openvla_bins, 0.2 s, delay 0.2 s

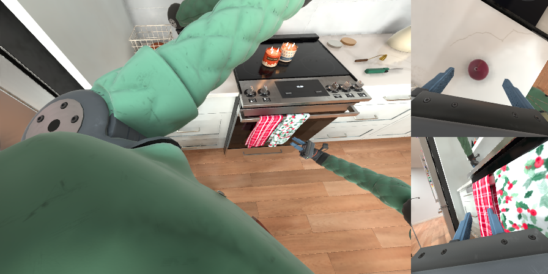R 561 28 871, -84 -54 8, 52 -74 43, 35. L -62 -490 814, 32 29 90, 38 83 -41, 110. Camera 1489, -1 -51 -86

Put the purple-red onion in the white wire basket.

128 128 128 128 128 128 81 129 134 139 128 128 128 255
